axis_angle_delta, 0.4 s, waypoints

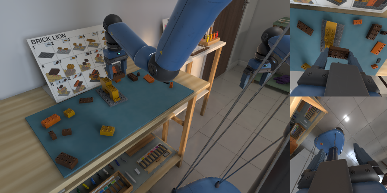R 246 -251 92, 0 0 -100, -21 -98 0, 94. L 534 313 120, 0 -1 -100, 25 -97 1, 62. Camera -216 516 539, 74 -34 -58, -41 -91 2

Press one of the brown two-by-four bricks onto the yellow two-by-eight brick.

right position: 0.0 0.0 0.0
left position: -0.7 3.8 -1.0; rotation: 0.00 0.00 -1.00 2.0; gripper: 5.2
